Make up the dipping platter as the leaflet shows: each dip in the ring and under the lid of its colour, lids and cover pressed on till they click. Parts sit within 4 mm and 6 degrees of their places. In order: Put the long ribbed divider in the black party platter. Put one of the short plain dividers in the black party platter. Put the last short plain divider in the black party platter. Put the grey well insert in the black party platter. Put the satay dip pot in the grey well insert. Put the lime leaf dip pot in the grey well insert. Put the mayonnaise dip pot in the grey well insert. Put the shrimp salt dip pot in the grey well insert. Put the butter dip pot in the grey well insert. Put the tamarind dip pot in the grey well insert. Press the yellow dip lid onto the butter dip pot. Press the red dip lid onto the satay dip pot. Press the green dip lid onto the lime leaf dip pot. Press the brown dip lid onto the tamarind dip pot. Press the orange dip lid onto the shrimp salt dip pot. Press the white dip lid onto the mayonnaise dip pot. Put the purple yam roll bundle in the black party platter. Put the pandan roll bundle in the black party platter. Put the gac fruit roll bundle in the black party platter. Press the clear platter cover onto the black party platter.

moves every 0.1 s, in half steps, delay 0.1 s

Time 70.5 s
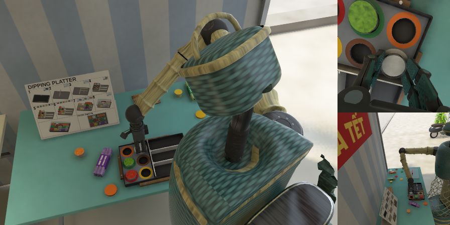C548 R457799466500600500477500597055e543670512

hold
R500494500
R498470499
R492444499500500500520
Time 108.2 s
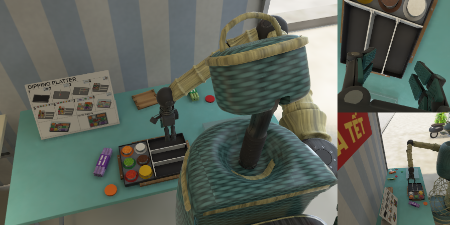C548 R497777476500600500476500597080e601656489

R575500605
R573500604
R574500607
R575500605
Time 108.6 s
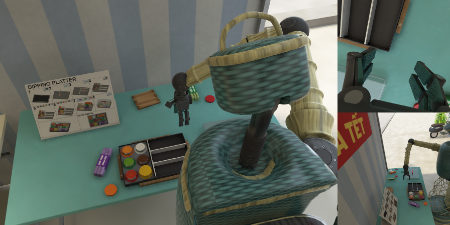C548 R514777499500600499476501597080e617657487

R576500607
R575500605
R575500605
R575500605
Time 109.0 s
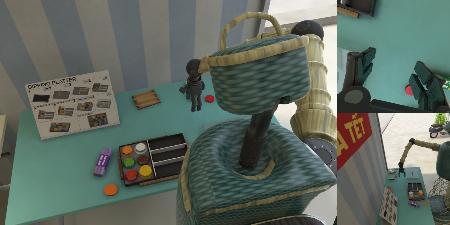C548 R531777523500600499476501597080e629660486

R575508605
R573520602
R566542595
R554564580
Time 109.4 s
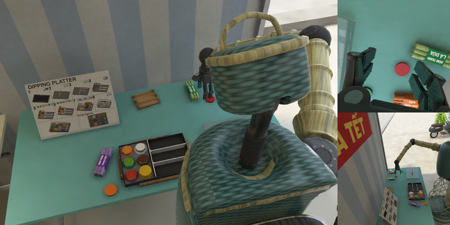C548 R547780546500600499476501597080e634668485

R533572547
R512564520
R499538502
hold
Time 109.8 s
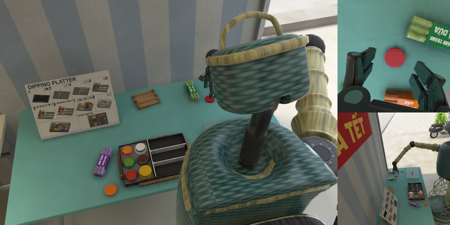C548 R554795555500600499477501597080e632677487

hold
hold
R500500500
hold
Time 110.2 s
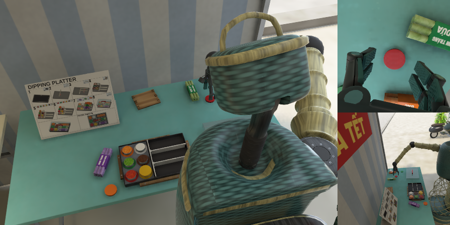C548 R553795554501600500477501597080e632676487

R500510500
R499532502500502500500
R501546503
R500546504
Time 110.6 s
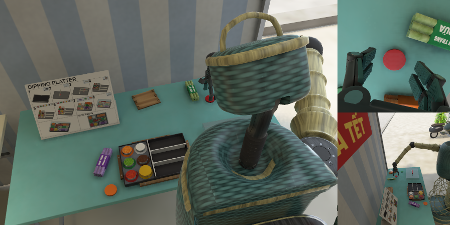C548 R554798555501600499477501597080e631678487

R501534503
R500518500
R499506497502500501460
R499502497502500501460
